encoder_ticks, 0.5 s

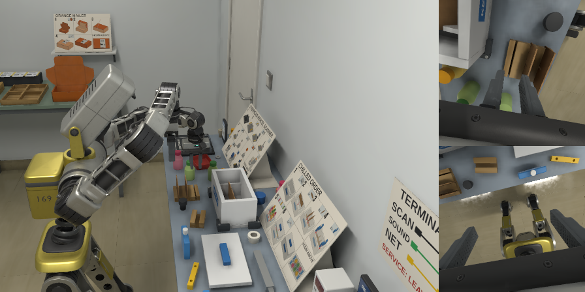R joints 136 11 -95 86 -45 97 -104, 341 11 371, 0 0 -100, 0 -100 0, 110. L joints 86 56 -76 98 89 -101 -48, 458 281 155, 1 0 -100, -100 0 -1, 24. Torso joints 426. Base. Camera 280 -1299 1019, 16 89 -44, 99 -16 3
3593,2177,965,3029,1532,3152,862,110,3023,2680,1185,3168,3056,903,1507,24,426,0,0,2048

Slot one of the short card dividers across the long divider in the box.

3594,2177,965,3030,1532,3152,863,110,2961,2800,1183,3270,3046,956,1488,24,426,0,0,2048
